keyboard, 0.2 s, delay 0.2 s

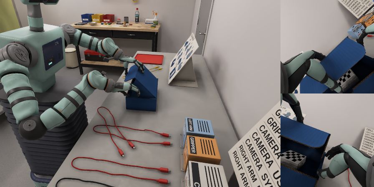R -35 434 737, 45 81 39, 89 -37 -26, 45, tips 15 12 105, 18 70 105, 3 70 105. L -28 378 861, 31 94 -11, -94 32 10, 81, tips 12 9 104, 18 -86 105, 4 -86 105. Base. Camera 532, 0 50 86, 100 -1 0

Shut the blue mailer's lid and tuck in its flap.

R> z14 thumb 0 -1 0 L> d9 f12 s1 j1 x13 thumb 0 -4 1 index 0 4 1 middle 0 2 0
